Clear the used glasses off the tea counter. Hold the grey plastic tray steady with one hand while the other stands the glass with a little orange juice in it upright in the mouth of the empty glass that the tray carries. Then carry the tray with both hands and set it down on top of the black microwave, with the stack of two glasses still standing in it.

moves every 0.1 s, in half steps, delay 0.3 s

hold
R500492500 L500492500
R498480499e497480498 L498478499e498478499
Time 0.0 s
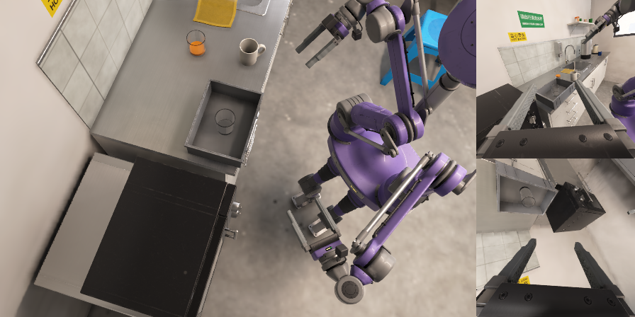C570 R553749420431558455522458412080e630765371 L549764309459510591591503541080e645751329

R498468499499500502500e496464492 L498466499499500502500e497460500
R497470498e493462490 L497470498e499454502
R494490498501500498500e496480492 L494494498501500498500e499474502
R502502501 L502504501
hold
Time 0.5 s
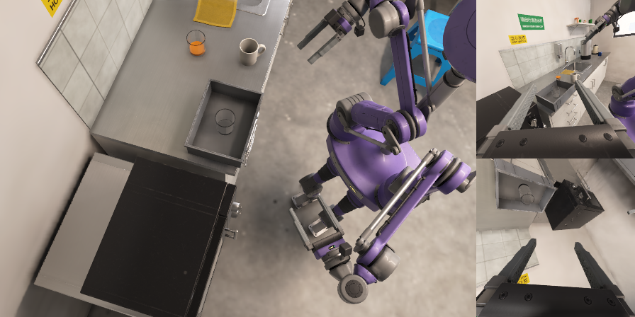C570 R553743420431556455522457412080e630761371 L550758309459510591591504541080e645748329

hold
hold
R490502510501502498500 L488504499500498497500
R489510529500502497500 L485510507499496494500
R488520558499504494500 L481514519497494488500
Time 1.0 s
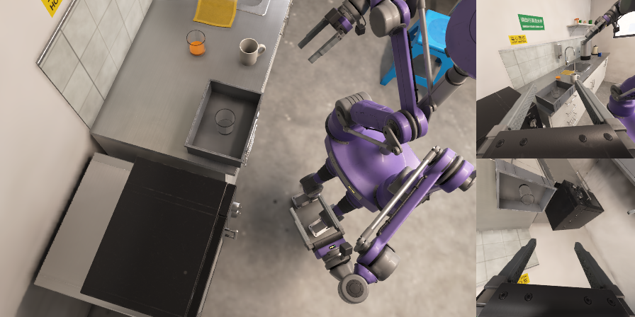C570 R553743421431557455522458412080e629759369 L550758310459510591591503541080e645744329

R484528580499506494500 L473520527495494484500
R476538594500510493500 L461528536494492478500
R474546600500512490500 L453536545493492473500
R477550602501514488500 L452540549491492471500
R482552603502514487500 L455540551490492473500
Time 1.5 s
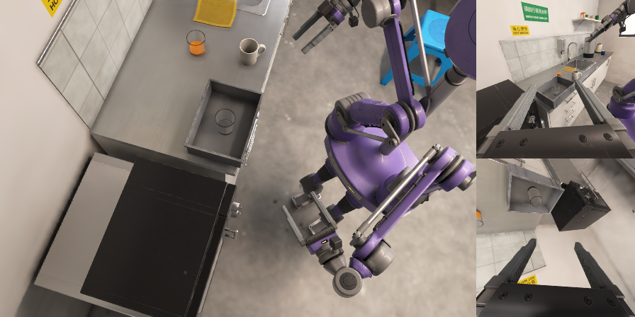C570 R549748434432560458517457411080e627755375 L544762313457516589589495545080e645744330

R480556602501516486500 L458542554488490472500
R478560598501516486500 L460546555487490473500
R475566593502514484500 L462550556486490475500
R469570586503512482500 L462552556483488475500
R459574577503510482500 L463556557482486477500
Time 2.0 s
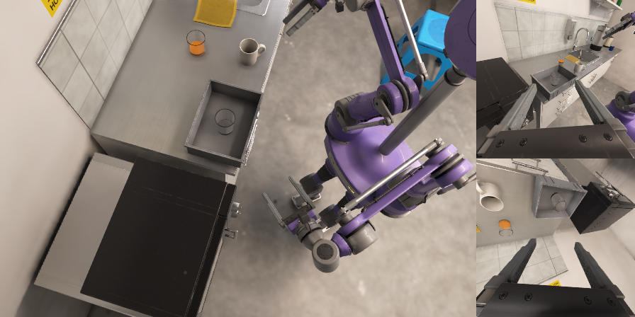C570 R543762461434567466501456410080e621748388 L532773327457535583582476552080e645744332

R451576568503510482500 L464558556483486480460
R442578559506508482500 L466560554480484483500
R435578552509508481500 L465562551481482486500
R433578545507508483500 L466564550480480490500
R431578541509510484500 L466566550479478495500
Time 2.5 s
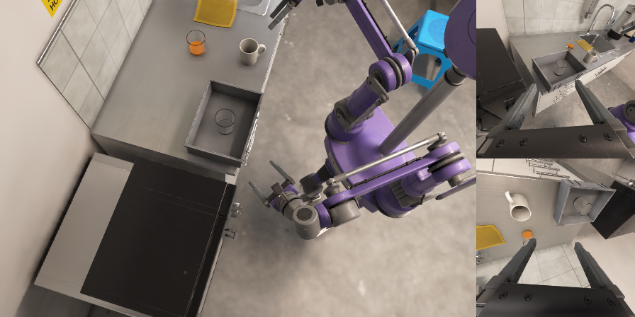C570 R532782482443578474485459410080e616743405 L522788342457555572569469565080e645744334

R426576540513510485500 L467566548480478500500
R423576538515512486500 L465566544482476504500
R421574534514512488500 L465566541484476508500
R418570532514512491500 L465566541486476512500
R413566531518514493500 L466562540490478517500
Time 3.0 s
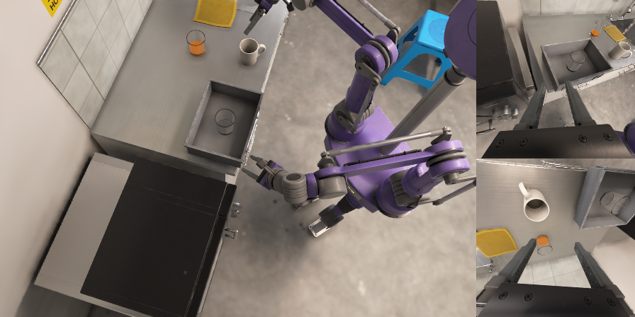C570 R513803493454588485473470408080e608743420 L512806355449569551553479582040e646743337

R411564527521514495500 L467558538492478521500
R408560522523514499500 L470554535495480524500
R404556517522514501500 L474550533498484523500
R406546511521512505500 L478540526499488522500
R414538506520510507500 L484530523501492518500
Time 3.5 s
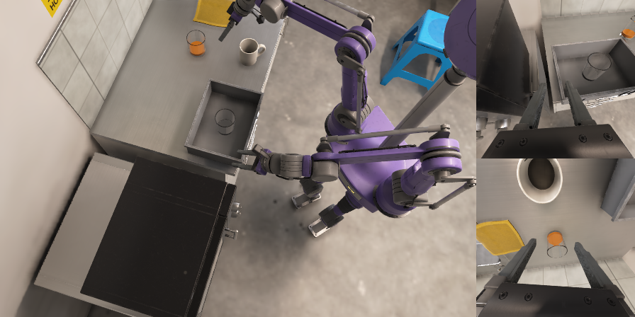C570 R490822501460591505460487409080e594746430 L503822366430564531536494593040e642744338

R439526502515508506500 L488522516502494514500
R461514499509506504500 L493516510501496508500
R483506500 L498508506499498504500
hold
hold
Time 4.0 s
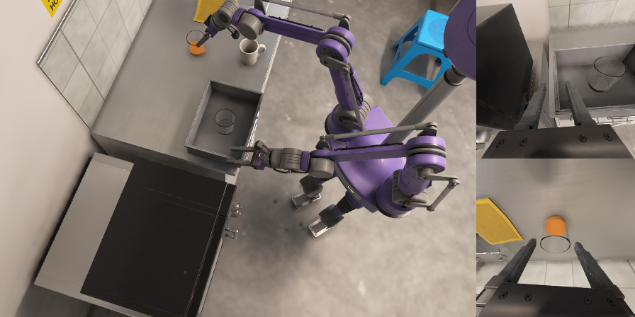C570 R468832503457587524451500413080e581752435 L498831372418551524528499596040e634746341

hold
R500500500
hold
R496506502 L497506500
R494518505499500502500 L496516502
R487534511 L490528503
R479548515 L485540507
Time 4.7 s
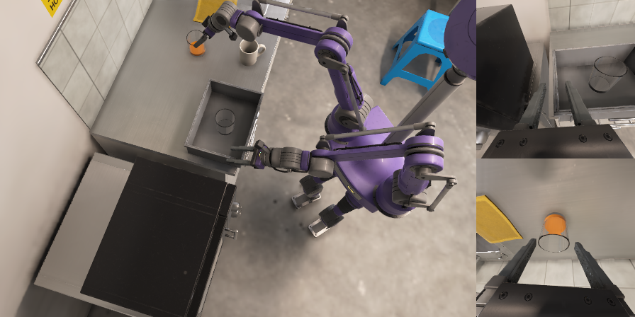C570 R467833503457587525451500413080e579753435 L498832373417550524528500596040e633747341

R474554516 L482544507
R475554514 L485536507
R479546512 L490522503500500500460
R483536510
R488522506
